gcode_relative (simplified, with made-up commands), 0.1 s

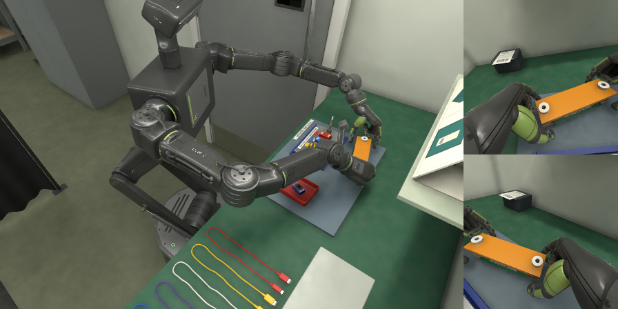R 660 -9 44, 5 47 -88, 99 -10 0, 45, tips 15 6 124, 15 88 126, 6 44 74, -10 40 66, -22 39 59. L 677 152 47, -5 -46 -89, -99 11 0, 46, tips 15 -5 125, 15 -88 126, 6 -44 74, -10 -40 66, -21 -39 60. Base. Camera 490 -731 804, -25 65 -72, 95 32 -4

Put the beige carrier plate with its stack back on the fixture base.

T1 G91 G1 X0.1 Y0.0 Z-3.2 A0.0 B0.0 C0.0 S27.8
T1 M100 (index) 0.0 -1.0 0.1
T2 G91 G1 X0.1 Y0.4 Z-3.2 A0.0 B0.0 C0.0 S29.7
T2 M100 (index) 0.0 1.0 0.1
